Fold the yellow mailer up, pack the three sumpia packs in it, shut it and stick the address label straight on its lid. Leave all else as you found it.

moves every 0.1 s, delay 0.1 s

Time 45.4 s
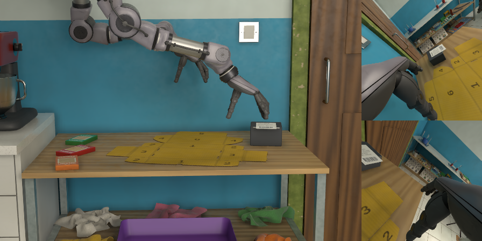C511 R553586699500600499600500502096t515488623i526605624m505606625r484606622l460602603e458508669 L510568804500600500400500498096t515512623i526395624m505394625r484394622l460398603e406516793

hold
B500498502
B500492506
B500484512
B500476519
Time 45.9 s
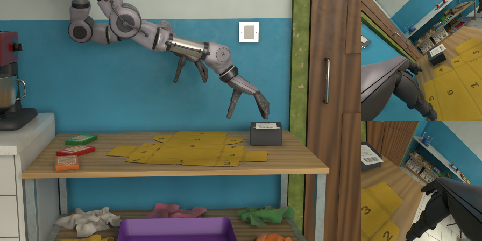C511 R554586699500600499600500503096t515488623i526605624m505606625r484606622l460602603e458508668 L509568803500600500400500497096t515512623i526395624m505394625r484394622l460398603e405516791

B501469526
B501461532
B502454537
B502449541
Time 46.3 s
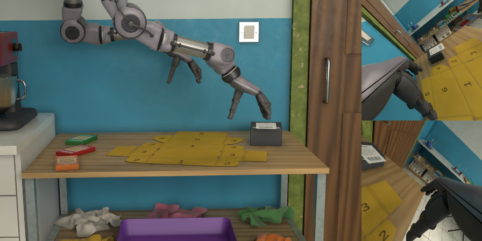C511 R555586697500600499599500511096t515488623i526605624m505606625r484606622l460602603e462508659 L502568797500600500401500488096t515512623i526395624m505394625r484394622l460398603e400516779

B502445544
B503440548
B503436552
B504434554
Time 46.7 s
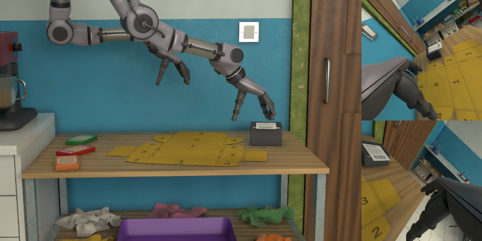C511 R557586693500600499597500525096t515488623i526605624m505606625r484606622l460602603e470508643 L491568784500600500403500474096t515512623i526395624m505394625r484394622l460398603e392516753

B504432555
B504429558
B504430557
B504429558
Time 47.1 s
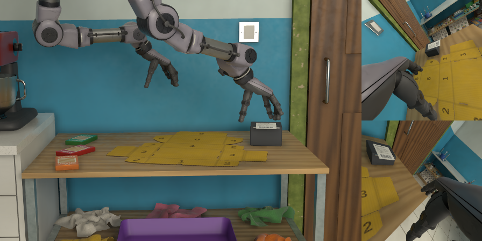C511 R561586689500600499591500541096t515488623i526605624m505606625r484606622l460602603e484508626 L480568768500600500409500458096t515512623i526395624m505394625r484394622l460398603e388516721

B503432555
B503432555
B503437551
B503440548
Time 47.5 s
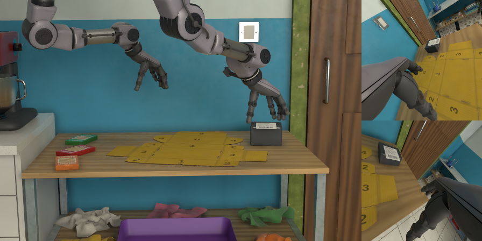C511 R565586686500600499584500554096t515488623i526605624m505606625r484606622l460602603e500508610 L473568752500600500416500445096t515512623i526395624m505394625r484394622l460398603e390516688

B503446544
B502452540
B501456536
B501463530
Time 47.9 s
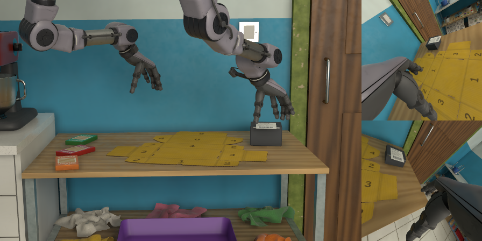C511 R569586684501600499576500565096t515488623i526605624m505606625r484606622l460602603e515508600 L468568737500600500425500434096t515512623i526395624m505394625r484394622l460398603e395516662

B501471523
B501478518
B500486512
B500493506
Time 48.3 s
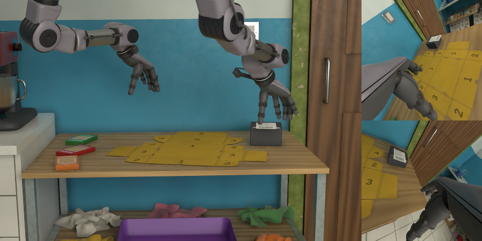C511 R571586683501600500570500571096t515488623i526605624m505606625r484606622l460602603e524508595 L467568728500600500430500429096t515512623i526395624m505394625r484394622l460398603e400516648

B500497505
B502495513
B505490525
B507484536
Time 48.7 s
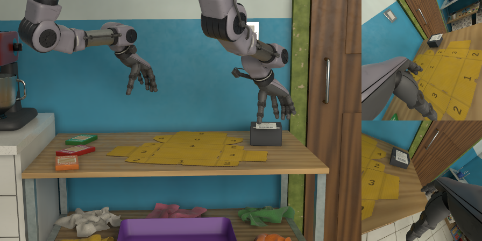C511 R570586686500600500568500574096t515488623i526605624m505606625r484606622l460602603e526508595 L464568727500600500433500426096t515512623i526395624m505394625r484394622l460398603e400516644

B509480546
B511476556
B513473564
B514470570
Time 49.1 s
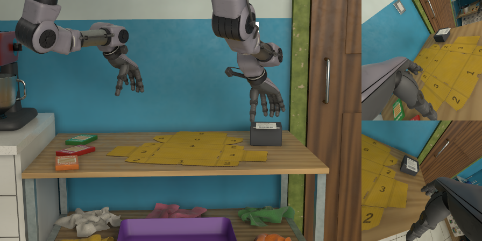C511 R565586696501600500558500581096t515488623i526605624m505606625r484606622l460602603e532508602 L455568724500600500442500418096t515512623i526395624m505394625r484394622l460398603e401516634

B515469574
B516468576
B516468576
B516468578
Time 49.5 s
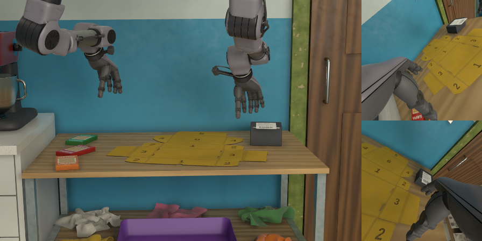C511 R550586715501600500536500593096t515488623i526605624m505606625r484606622l460602603e541508614 L437568714500600500464500407096t515512623i526395624m505394625r484394622l460398603e406516616

B515469576
B514470570
B513472565
B512475559
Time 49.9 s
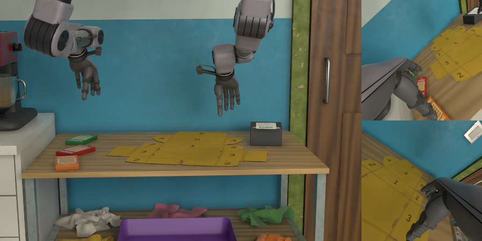C511 R533586728501600500514500599096t515488623i526605624m505606625r484606622l460602603e547508627 L423568702500600500486500401096t515512623i526395624m505394625r484394622l460398603e416516599

B510479551
B508484540
B506488530
B503492518
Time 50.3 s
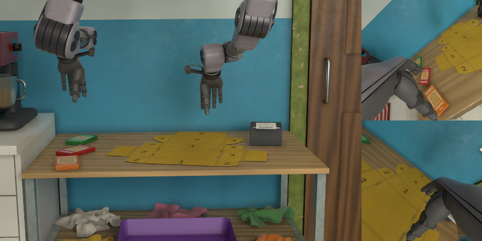C511 R521586734501600500500500600096t515488623i526605624m505606625r484606622l460602603e550508638 L416568693500600500501500400096t515512623i526395624m505394625r484394622l460398603e424516589

hold
hold
hold
hold
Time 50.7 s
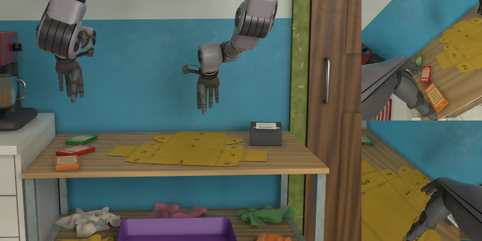C511 R519586735501600500498500600096t515488623i526605624m505606625r484606622l460602603e550508640 L415568692500600500503500400096t515512623i526395624m505394625r484394622l460398603e426516587

hold
hold
R502500503502501499500
R506499507505502499500
R510497511508503498500
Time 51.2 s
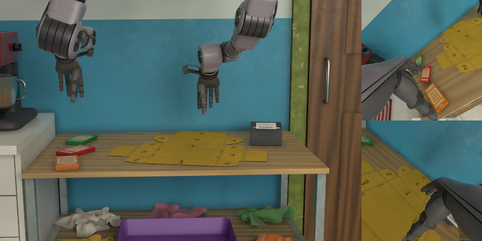C511 R520586735501600500498500600096t515488623i526605624m505606625r484606622l460602603e550508640 L415568692500600500503500400096t515512623i526395624m505394625r484394622l460398603e426516587

R515495515511503497500
R516493519515503497500
R517490521518502497500
R516486522520500498500
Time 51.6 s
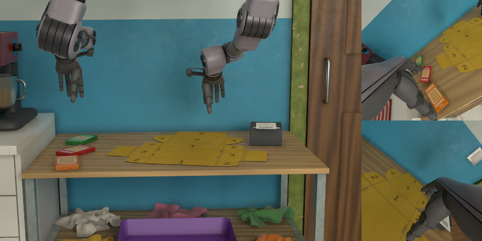C511 R526584743505598518503482598096t515488623i526605624m505606625r484606622l460602603e551509639 L415568692500600500503500400096t515512623i526395624m505394625r484394622l460398603e426516587

R514483522522498499500
R510481520523494500500
R505480515522489501500
R500479510520485502500
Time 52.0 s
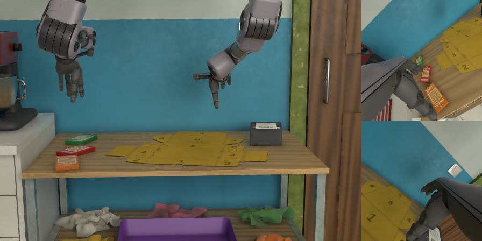C511 R532576753506587548498452588096t515488623i526605624m505606625r484606622l460602603e554510638 L415568692500600500503500400096t515512623i526395624m505394625r484394622l460398603e426516587

R501473509519481502500e510503497
R504467508518477501500e513503498
R505467503512474499500
R509473496506472497500
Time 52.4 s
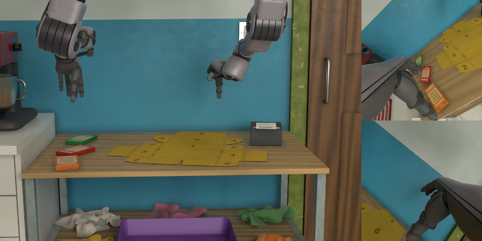C511 R532564758487570570478429567096t515488623i526605624m505606625r484606622l460602603e558511637 L415568692500600500503500400096t515512623i526395624m505394625r484394622l460398603e426516587

R512482488499472495500
R518492482492474492500
R526500477485478489500
R535505475480484486500
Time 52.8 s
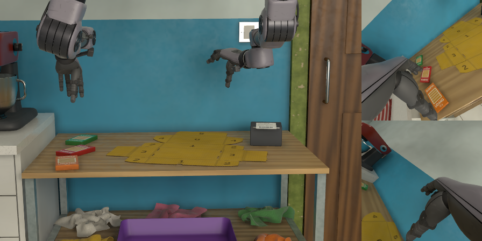C511 R535556755467570563452430552096t515488623i526605624m505606625r484606622l460602603e567512637 L415568692500600500503500400096t515512623i526395624m505394625r484394622l460398603e426516587

R542507475477490484500
R548506474475495482500
R551503476476501482500
R551500477478505483500
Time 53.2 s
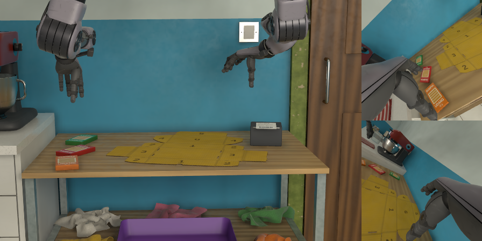C511 R554559741476593527427465558096t515488623i526605624m505606625r484606622l460602603e575511637 L415568692500600500503500400096t515512623i526395624m505394625r484394622l460398603e426516587

R548497479480507484500
R542495482484509486500
R535493485487509488500
R529494487490508490500
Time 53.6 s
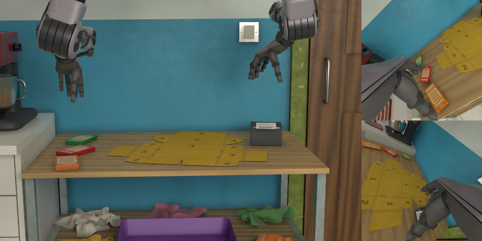C511 R576558730500600499429501571096t515488623i526605624m505606625r484606622l460602603e581510637 L415568692500600500503500400096t515512623i526395624m505394625r484394622l460398603e426516587

R519495492493506493500
R510497495496503496500
R503498499499501498500
hold
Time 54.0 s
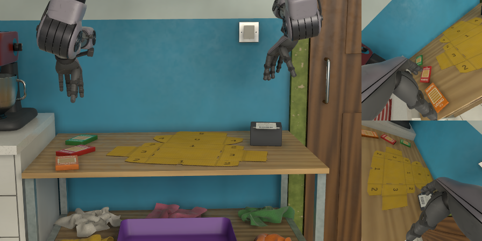C511 R585556726510599487437516576096t515488623i526605624m505606625r484606622l460602603e583510636 L415568692500600500503500400096t515512623i526395624m505394625r484394622l460398603e426516587

hold
hold
R500500500 L503506525497505501500
L507511551494510503500
